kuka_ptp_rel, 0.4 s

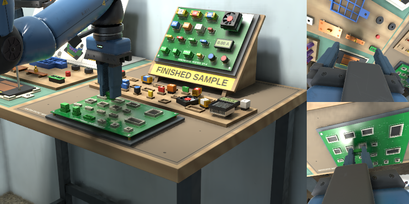R joints -3 -5 112 0 -107 9, 399 -199 879, 0 0 -100, -11 -99 0, 21. L joints -5 16 101 0 -111 13, 532 174 956, 9 -1 -100, 14 -99 2, 94. Torso joints 747. Base. Camera -413 -874 1217, 78 53 -33, 56 -83 -2

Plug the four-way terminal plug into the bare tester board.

R: PTP_REL {A1 0.02, A2 -10.58, A3 8.90, A4 0.11, A5 1.29, A6 -0.26}
R: GRIP(0.0)
L: PTP_REL {A1 0.02, A2 0.10, A3 -0.23, A4 0.01, A5 0.08, A6 -0.01}
